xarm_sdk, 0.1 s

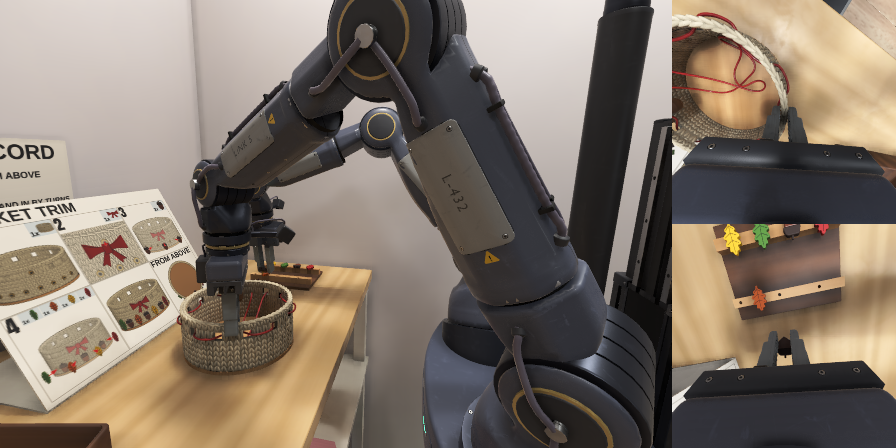R 575 -240 68, -2 -16 -99, -100 10 0, 17. L 482 83 85, 0 0 -100, -40 92 0, 11. Base. Camera 213 520 347, 22 -95 -20, -97 -23 1
right.set_servo_cartesian([574.5, -239.6, 67.8, 180.0, -9.4, -95.5])
right.set_gripper_position(133)
left.set_servo_cartesian([482.0, 82.8, 85.5, -180.0, 0.2, -156.5])
left.set_gripper_position(85)
base.move(0.0, 0.0, 0.0)

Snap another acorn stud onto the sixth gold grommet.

right.set_servo_cartesian([537.6, -200.4, 66.2, 179.8, 12.9, -99.1])
right.set_gripper_position(1)
left.set_servo_cartesian([482.0, 82.7, 85.7, -180.0, 0.2, -156.5])
left.set_gripper_position(0)
base.move(0.1, -0.2, 0.0)
